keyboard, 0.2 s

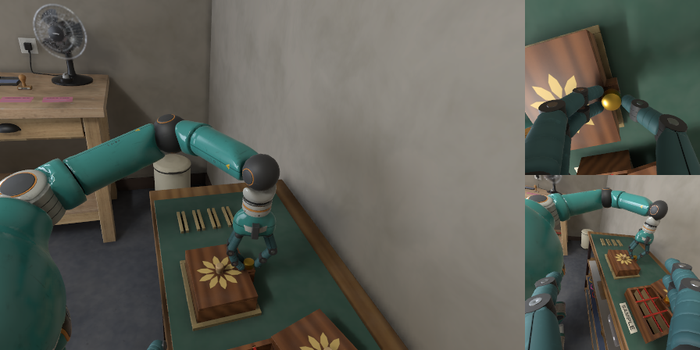R -139 359 191, 5 29 96, 96 -28 4, 126, tips 0 -75 146, 12 74 147, -12 74 147. L 31 547 558, 0 100 1, 100 0 5, 21, tips 0 20 146, 12 -19 147, -12 -18 147. Base. Camera 1481, 5 50 87, 99 -11 0

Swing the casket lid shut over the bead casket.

L> f1 q5 x4 thumb 0 1 -1 index 0 -1 -1 middle 0 -1 -1
